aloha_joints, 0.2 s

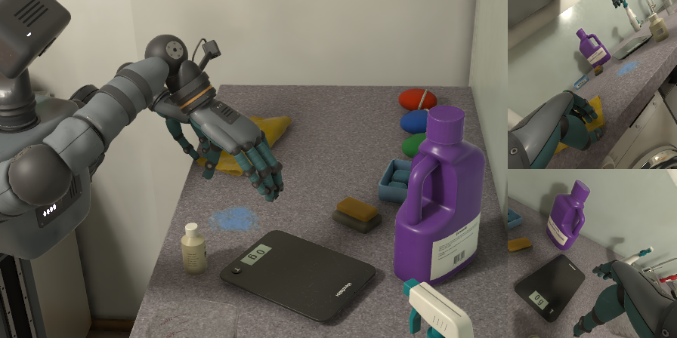R joints 121 12 -80 82 -97 98 -111, 462 27 214, 0 0 -100, 100 0 0, 96, tips 15 -12 123, 21 106 124, 4 106 125, -13 107 122, -28 104 102. L joints -32 12 100 138 102 -96 -32, 177 377 20, 40 -3 -91, -91 7 -41, 18, tips 15 -32 124, 21 -65 125, 4 -65 125, -13 -65 122, -27 -67 110. Torso joints 650. Camera 994 -954 879, -40 77 -50, 90 44 -5
[-0.556, 0.210, 1.750, 2.402, 1.784, -1.680, -0.552, 0.19, 0.015, -0.032, 0.124, 0.021, -0.065, 0.125, 0.004, -0.065, 0.125, -0.013, -0.065, 0.122, -0.027, -0.067, 0.110, 2.108, 0.201, -1.399, 1.432, -1.698, 1.704, -1.930, 1.00, 0.015, -0.012, 0.123, 0.021, 0.106, 0.124, 0.004, 0.106, 0.125, -0.013, 0.107, 0.122, -0.028, 0.104, 0.102, 0.650]

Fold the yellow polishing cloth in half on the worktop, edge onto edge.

[-0.561, 0.219, 1.758, 2.405, 1.792, -1.681, -0.540, 0.26, 0.014, -0.024, 0.125, 0.021, -0.064, 0.125, 0.004, -0.065, 0.125, -0.013, -0.065, 0.122, -0.027, -0.067, 0.110, 2.108, 0.201, -1.399, 1.431, -1.697, 1.704, -1.931, 1.00, 0.015, -0.012, 0.123, 0.021, 0.106, 0.124, 0.004, 0.106, 0.125, -0.013, 0.107, 0.122, -0.028, 0.104, 0.102, 0.650]
